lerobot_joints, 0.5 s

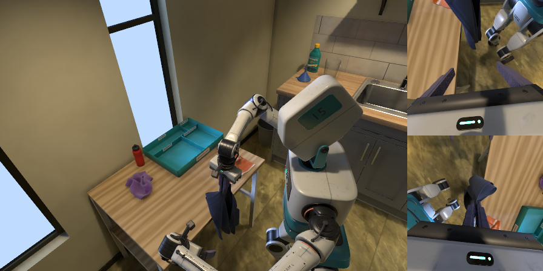R joints 127 1 -103 83 -57 87 15, 409 47 269, 8 -5 -100, 87 -48 10, 6. L joints 87 53 -84 77 120 -91 -85, 486 249 140, -19 -50 -85, -94 33 2, 128. Torso joints 331. Base. Camera 287 739 1132, 21 -76 -62, -98 -21 -7
{"right_j1.pos": 127.4, "right_j2.pos": 1.1, "right_j3.pos": -102.6, "right_j4.pos": 83.0, "right_j5.pos": -56.8, "right_j6.pos": 86.5, "right_j7.pos": 15.4, "right_grip.pos": 4, "left_j1.pos": 86.9, "left_j2.pos": 53.3, "left_j3.pos": -84.4, "left_j4.pos": 76.8, "left_j5.pos": 119.7, "left_j6.pos": -90.8, "left_j7.pos": -84.6, "left_grip.pos": 100, "t1.pos": 330.8, "forward.pos": 0.0, "left.pos": 0.0, "turn_left.pos": 0.0}

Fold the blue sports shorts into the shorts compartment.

{"right_j1.pos": 121.3, "right_j2.pos": 1.6, "right_j3.pos": -107.9, "right_j4.pos": 87.9, "right_j5.pos": -60.2, "right_j6.pos": 77.4, "right_j7.pos": 17.0, "right_grip.pos": 3, "left_j1.pos": 86.8, "left_j2.pos": 53.4, "left_j3.pos": -84.4, "left_j4.pos": 76.8, "left_j5.pos": 119.7, "left_j6.pos": -90.6, "left_j7.pos": -84.7, "left_grip.pos": 100, "t1.pos": 332.2, "forward.pos": 0.0, "left.pos": 0.0, "turn_left.pos": 0.0}
